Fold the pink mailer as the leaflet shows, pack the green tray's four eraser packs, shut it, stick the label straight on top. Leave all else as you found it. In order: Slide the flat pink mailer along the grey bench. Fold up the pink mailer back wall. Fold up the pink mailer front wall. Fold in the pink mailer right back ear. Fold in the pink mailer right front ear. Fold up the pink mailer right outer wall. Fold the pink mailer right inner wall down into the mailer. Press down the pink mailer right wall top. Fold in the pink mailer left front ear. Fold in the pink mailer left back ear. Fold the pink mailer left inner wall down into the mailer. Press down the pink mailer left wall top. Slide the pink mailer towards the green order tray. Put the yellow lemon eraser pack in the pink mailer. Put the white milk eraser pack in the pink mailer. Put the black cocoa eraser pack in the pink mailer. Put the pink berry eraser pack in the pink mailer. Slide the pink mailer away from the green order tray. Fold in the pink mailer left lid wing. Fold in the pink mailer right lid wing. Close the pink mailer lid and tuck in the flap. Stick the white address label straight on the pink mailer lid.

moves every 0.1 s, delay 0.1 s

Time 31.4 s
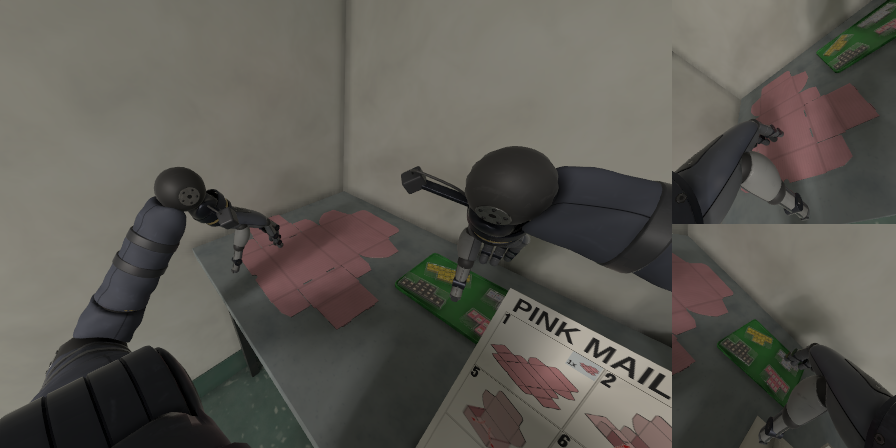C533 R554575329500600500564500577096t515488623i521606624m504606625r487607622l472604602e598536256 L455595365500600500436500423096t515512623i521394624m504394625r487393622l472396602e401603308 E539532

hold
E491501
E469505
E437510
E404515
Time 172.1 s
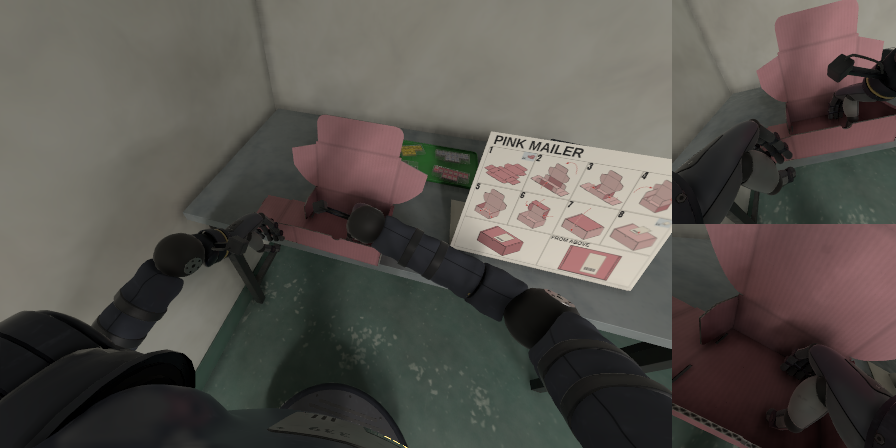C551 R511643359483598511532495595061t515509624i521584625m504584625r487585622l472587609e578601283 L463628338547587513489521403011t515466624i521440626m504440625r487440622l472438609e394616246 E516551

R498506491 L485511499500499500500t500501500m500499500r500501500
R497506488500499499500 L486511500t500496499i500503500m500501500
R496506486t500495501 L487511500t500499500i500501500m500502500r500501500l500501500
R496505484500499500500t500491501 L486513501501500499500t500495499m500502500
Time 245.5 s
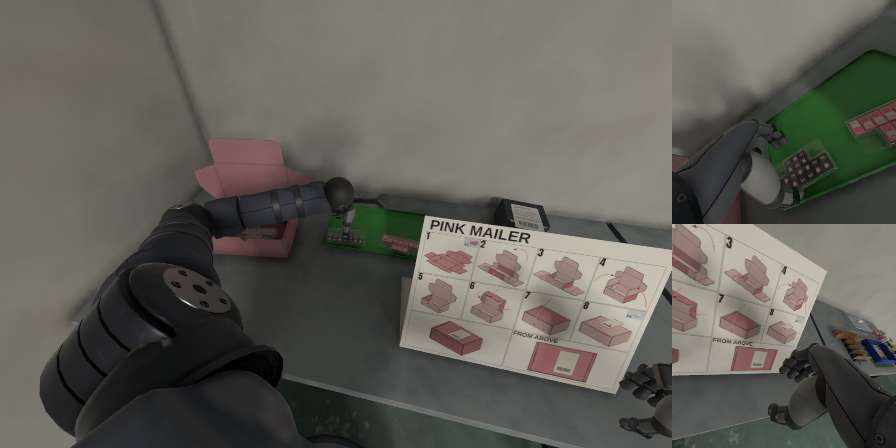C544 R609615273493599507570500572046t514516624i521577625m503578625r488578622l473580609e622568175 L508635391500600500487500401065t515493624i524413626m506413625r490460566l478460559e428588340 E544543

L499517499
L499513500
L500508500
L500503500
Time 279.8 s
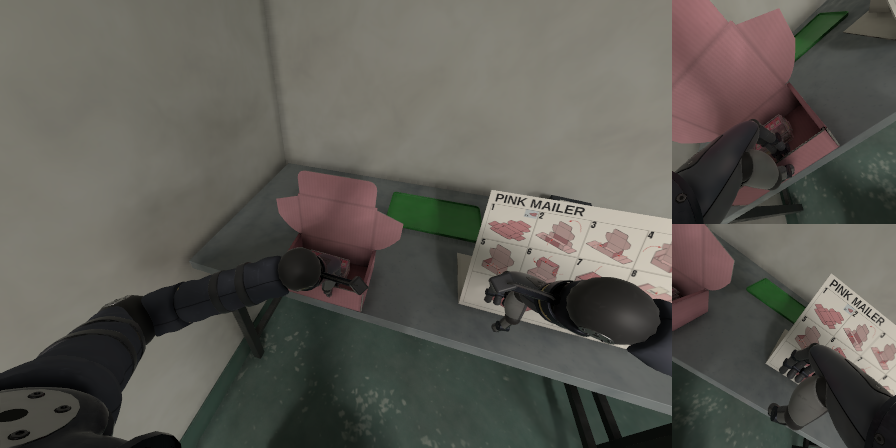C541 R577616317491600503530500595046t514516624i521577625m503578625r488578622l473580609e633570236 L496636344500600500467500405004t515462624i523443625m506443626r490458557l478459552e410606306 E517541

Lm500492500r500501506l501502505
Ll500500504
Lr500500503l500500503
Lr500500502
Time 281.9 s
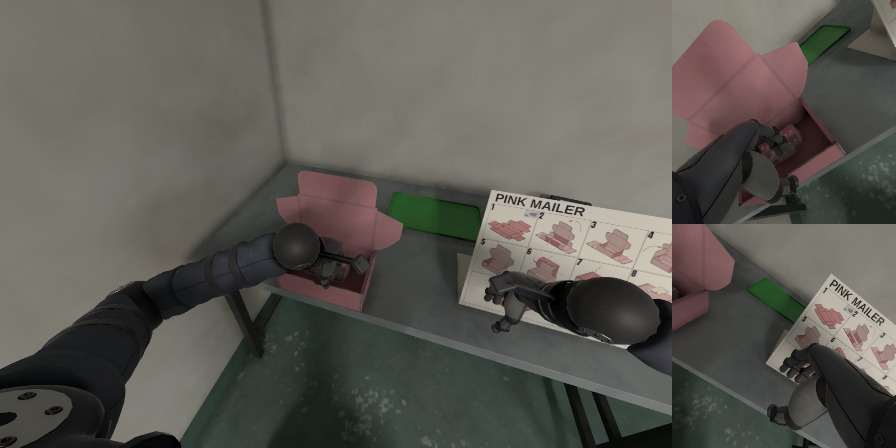C541 R577616317491600503530500595050t515514624i521580626m504579625r488577622l473580609e633570236 L496622344500600500467500405036t515479624i523428625m506427626r490460566l479461559e412602311 E517541

Rt501479498i502516499m502523500r502469451l506461462
Ri502510498m501515499r502485459l504477456
Ri501504499l501494472
Rt500498499m500502499l500500489
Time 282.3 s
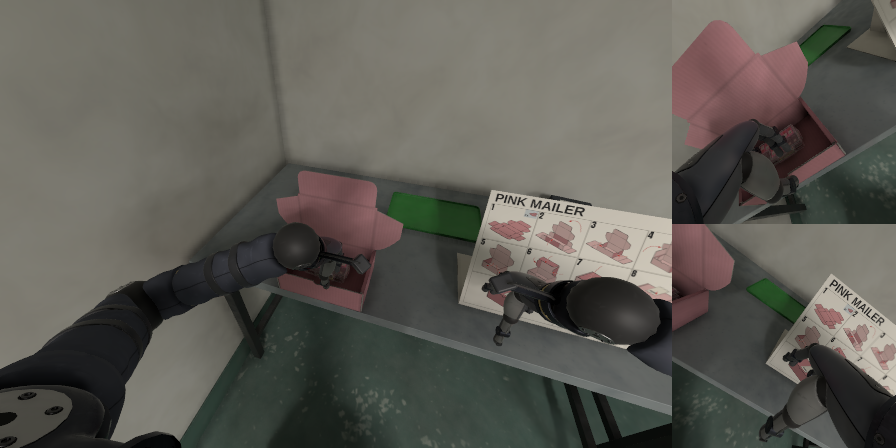C541 R577616317491600503530500595096t515489623i524604625m506605626r490540570l479538568e633570236 L496622344500600500467500405036t515479624i523428625m506427626r490460566l479461559e412602311 E517541

Rl501500498
Rl501500498 Le497491505
Le492480510
Rl500500498 Le490474511
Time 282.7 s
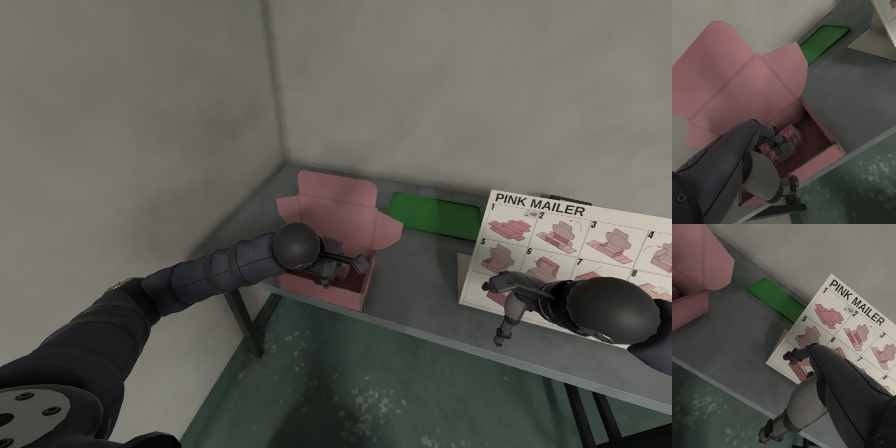C541 R577616317491600503530500595096t515488623i524606624m506606625r490540566l479539562e633570236 L496621344500600500467500405036t515479624i523428625m506427626r490460566l479461559e412600311 E517541

Rl500500498 Le491472511
Le492473510
Le494472510
Rl500500499 Le495472509
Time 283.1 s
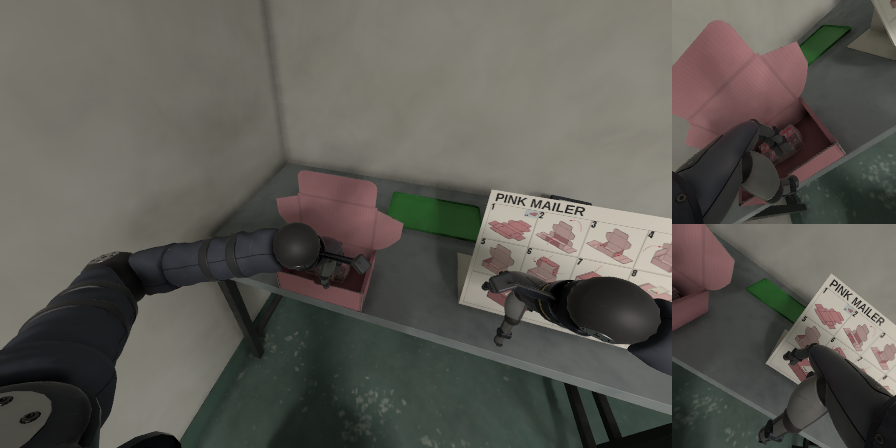C541 R577616317491600503530500595096t515488623i524606624m506606625r490540566l479539560e633570236 L496621344500600500467500405036t515479624i523428625m506427626r490460566l479461559e408589316 E517541

hold
hold
hold
hold
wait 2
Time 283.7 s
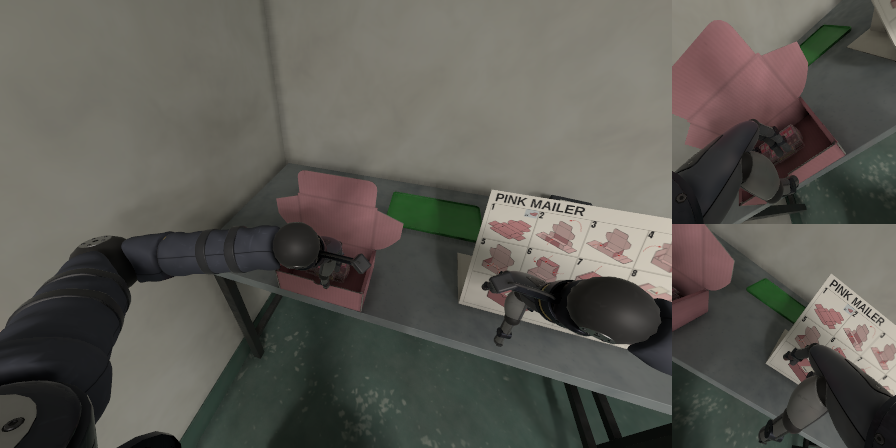C541 R577616317491600503530500595096t515488623i524606624m506606625r490540566l479539560e633570236 L496621344500600500468500405036t515479624i523428625m506427626r490460566l479461559e407582318 E517541

R484501507501492499500t500501500i500499500m500499500 L489496506494495498500t500501500i500499500m500499500
R467503514501484498500t500502501i500498501m500498500 L478492512488490496500t500502500i500498500m500498500
R459504517501481498500 L472490515486488495500
R459503518501482498500t500502501i500498501m500497500 L471491515486488496500t500502500i500498500m500498500
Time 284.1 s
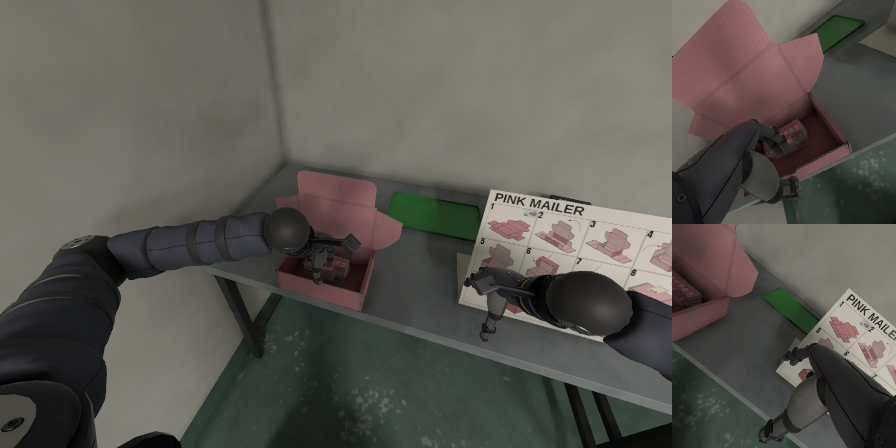C541 R568617321492600503515498599096t515489623i524604625m506605625r490540566l479539560e631571242 L490619347504599489476491403039t515480624i523426625m506426626r490460566l479461559e403580317 E517541

R461503517501482498500e485505532 L472490514486488496500
R461503516501481499500t500502500m500499500e484502531 L474490513486488496500t500502500i500498500m500498500
R461503516502481499500t500506502i500498501m500498501r500500499e483503529 L474491514486488496500
R460503517502481499500t500502500i500498500m500498500e481504529 L473492514486488496500t501502500i500498500m500498500
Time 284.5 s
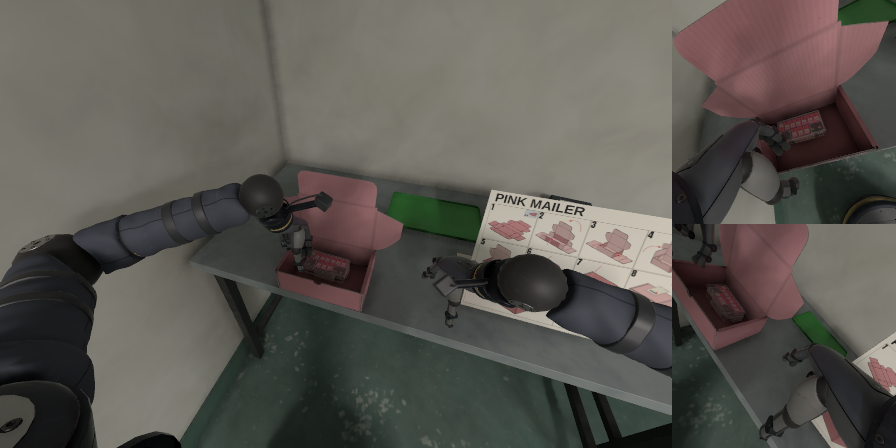C541 R551618329494600502487497599096t515492624i524603625m506603625r490540566l479539560e625574255 L479615352514594470493471405043t514482624i523424625m506424626r490460566l479461559e396576313 E517541

R460504517501481498500t500504501i500499500m500497500e479502530 L473491514487488495500
R460504517501482498500t500509502i500498501m500495500r500501498l500501498e477501530 L474491513487488495500t500502500i500498500m500498500
R460503516502482499500t500502500i500499500m500499500r500501500l501500500e476501528 L476492513486488496500t500502500
R460503516502481499500t500506501i500496501m500497500r500500499l501500499e475500527 L478492512486488496500t500502500i500498500
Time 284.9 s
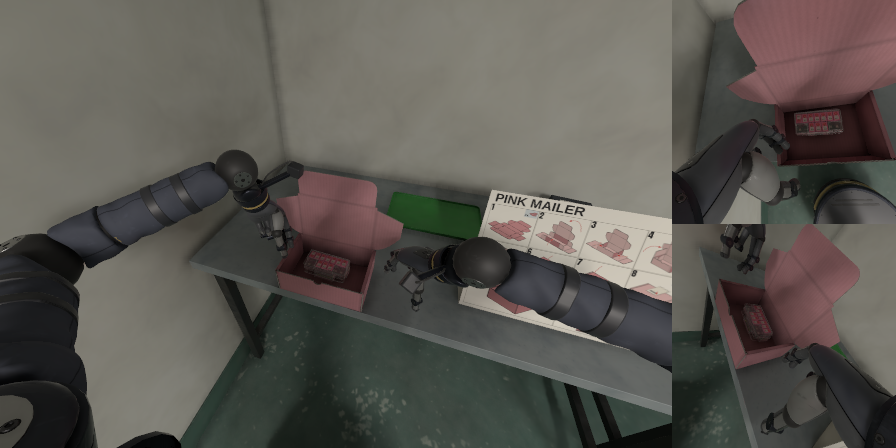C541 R534620336496600502460497592086t516499626i524600626m506598625r490540565l478539558e616575268 L468611358527585456507452412046t515483624i523422625m507422626r490460566l479461559e392573310 E517541

R460503517501481499500t499496499i500501500m500499500r500500501l500500501 L482493512486488496500
R460504517501482498500t500505501i500498501m500494500r500500499l500500499 L486493511486488496500t500502500m500498500e503495504
R459504517502482498500t500497499i500500499m500499500r500500501l500500501 L491494511487488496500i500499500
R459503517502481499500t500499499i500499499m500499500 L495494510487488496500t500502500i500498500
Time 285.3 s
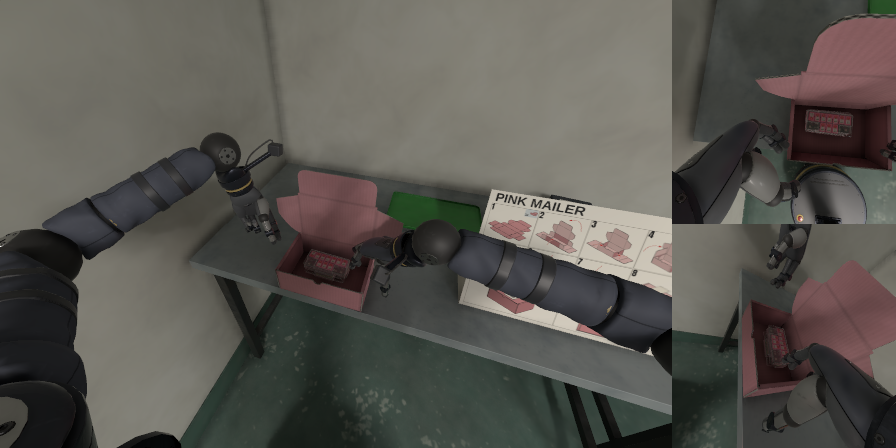C541 R517621343498600503436497577082t515500626i524599627m506595625r490540565l479539559e604574280 L461607362541573445518434427050t515485624i523421625m507421626r490460566l479461559e392571311 E517541

R460503517501481499500i500501499 L497495509486488496500
R460503517502482498500t500501499i500499498m500499500 L497494510486488496500t500502500i500498500m500498500
R458503517502482498500t500505501i500505499m500496500 L497495510487488496500
R460503516502483499500t500517501i500498500m500490499r500500497l500500498 L497495509487488496500t500502500i500498500m500498500
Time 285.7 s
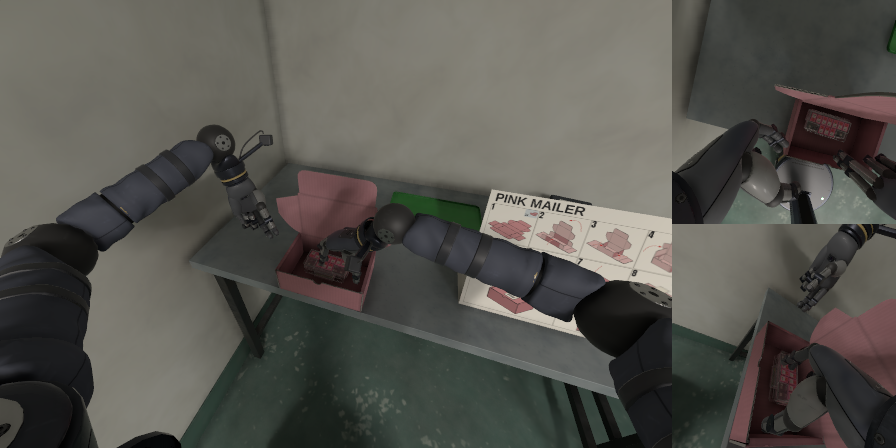C541 R499623351500600504417497556081t515499625i523595627m506595625r490540566l479539560e588574290 L460604366556558440525420446054t515487624i523419625m507419626r490460566l479461559e396571314 E517541

R476502510501489500500t500499500i500500499m501500500r500500501l501500500 L498494509486488495500
R494501503i500500499r500500501l500500501 L498494509486488495500t500502500i500498500m500498500
Ri500501498l500500501 L500494508486488496500
Rt500498500i500502500m500501500 L500494508487488496500t500502500i500498500m500498500
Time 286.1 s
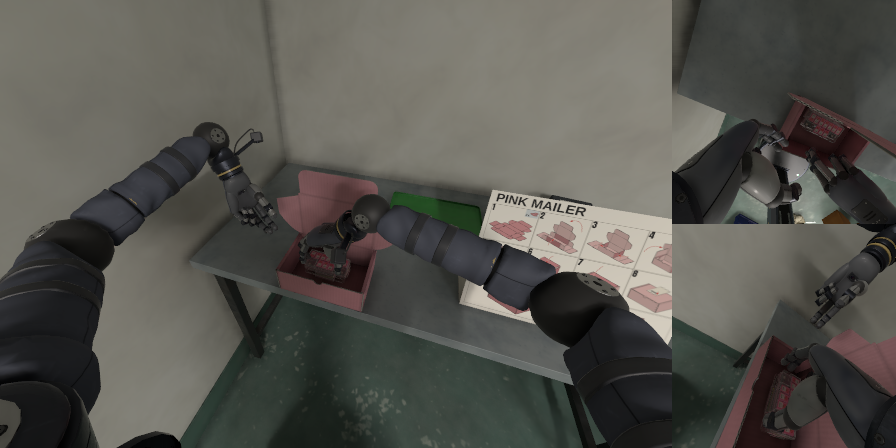C541 R491624354500600505411498545078t515501625i523596626m507593625r490540566l479539560e576575294 L460602370570541442527409468057t515489624i523417625m507417626r490460566l479461559e400572317 E518541

Rt500512501i500496501m499494500r500500498l500500498 L499495508487488496500
Rt500500499i500498500m500501500r499500500l501500500 L498495508486488496500t500502500i500498500m500498500
Rt500504500i500496500m500498500r500500499l500500499 L500495509486488495500
Rt500493499i500500499m500504500r500500501l500500501 L500494508487488495500t500502500i500498500m500498500
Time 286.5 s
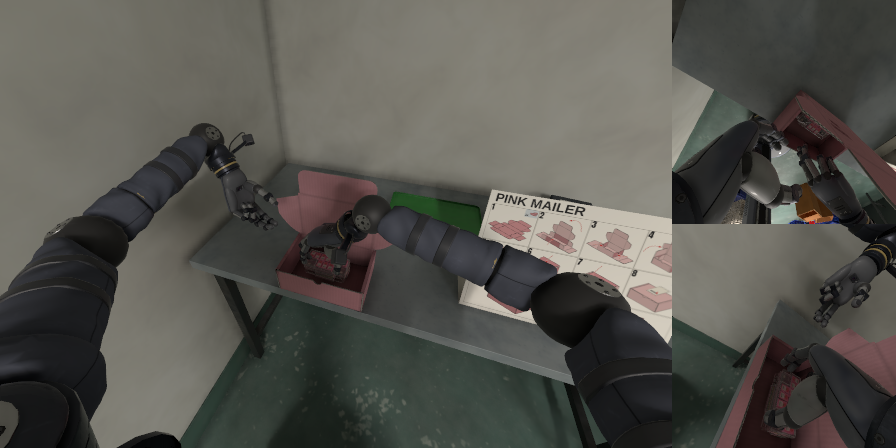C541 R491624354500600505411497545073t515505625i523594626m506592626r490540565l479539559e576575294 L460598374582525449524403493061t515491624i523415625m507415626r490460566l479461559e404572320 E517541

L500494508487488496500
L500494507486488496500t500502500i500498500m500498500
L500495508486488495500
L500495508486489495500t500502500i500498500m500498500
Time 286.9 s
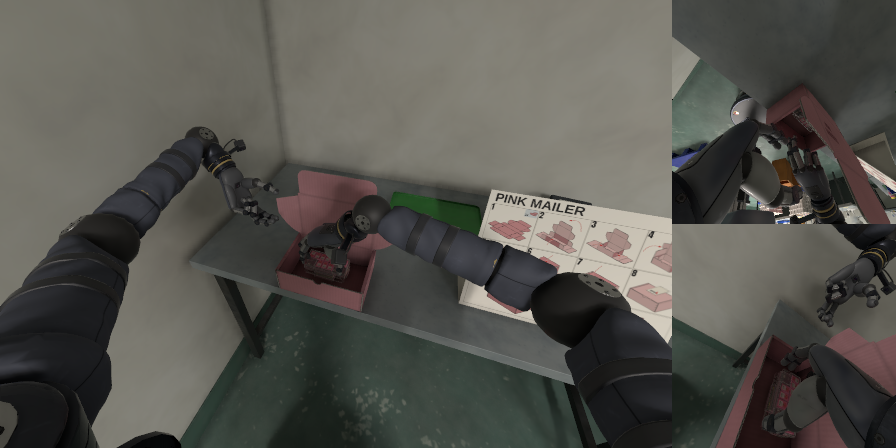C541 R491624354500600505411497545079t515500625i523594625m506594625r490540566l478539560e576575294 L460595378592509461517403516065t515493624i523413625m507413626r490460566l479461559e407573322 E517541

L501494508486488496500i500499500
L501494507487489496500
L500496503492493497500
L500499501
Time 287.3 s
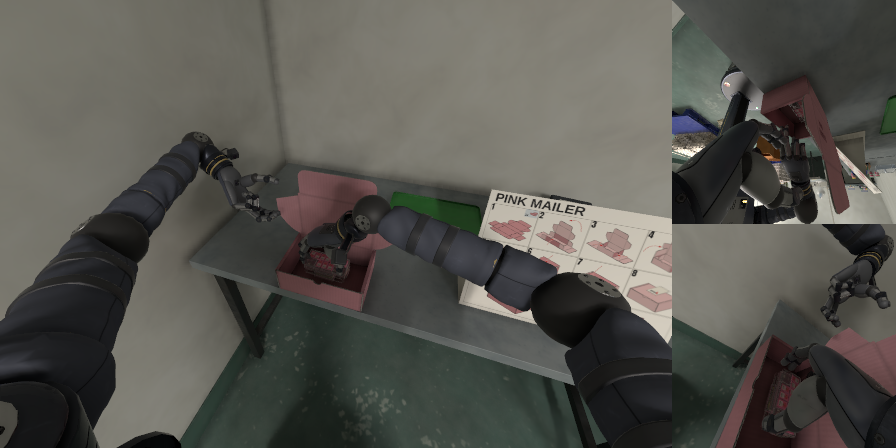C541 R491624354500600505411497545079t515500625i523594625m506594625r490540566l478539560e576575294 L461593382597497476507407537067t515494624i524412625m507412626r490460566l479461559e410573323 E517541

L500500500
hold
hold
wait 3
R499519500500495499500t500502500i500498500m500499500e496506499 L504500510498496500500t500501500i500499500
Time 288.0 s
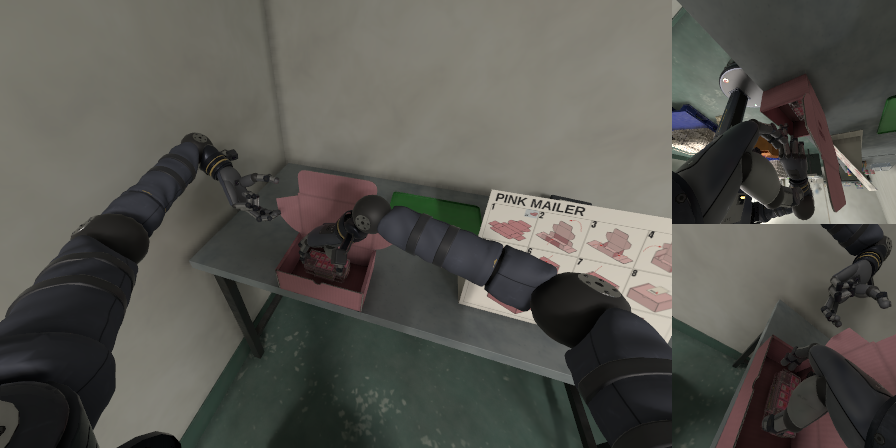C541 R491624354500600505411497545079t515500625i523594625m506594625r490540566l478539560e576575294 L461593382597497477506408538068t515494624i524412625m507412626r490460566l479461559e410574323 E517541

R499538501501492499500t500507501i500496501m500496500r500500498l501500498 L508500519496491500500m500499500
R500544501500493499500t500502500i500499500m500499500r500501500l501500500 L514500522495490499500
R501539502t500499500i500501500r500500501 L518500518496492498500t500501500
R500532500r500500501l500500501 L521500508499495498500
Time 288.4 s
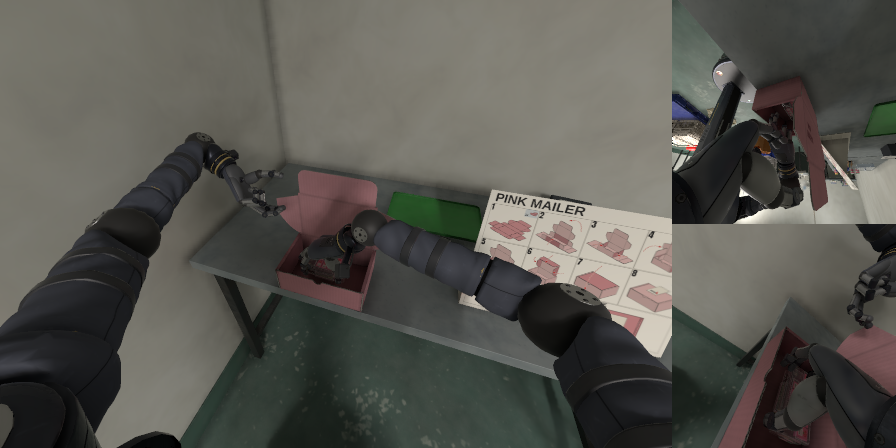C541 R491636355500600505407498538073t515504625i523591626m506592625r490540565l479539559e573581293 L464593389599495487501409543069t515495624i524411625m507411626r490460566l479461559e416572326 E517541

R501525499 L521500500
R500518499 L520500494503499499500
R500512499 L520501492507500498500e485510491
R501509499t500501500 L515502492512500498500
